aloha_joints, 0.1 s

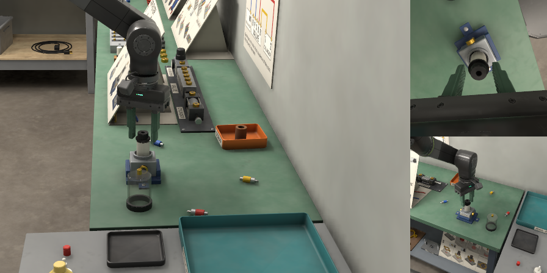R joints 5 35 89 0 56 -69, 529 -105 107, 0 0 -100, -90 44 0, 43. Torso joints 466. Base. Camera 395 -1542 752, 17 90 -41, 98 -17 4
[0.085, 0.614, 1.558, 0.001, 0.971, -1.202, 0.40, 0.466, 0.000, 0.000, 0.000]

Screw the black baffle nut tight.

[0.087, 0.613, 1.562, 0.004, 0.962, -1.660, 0.40, 0.466, 0.000, 0.000, 0.000]
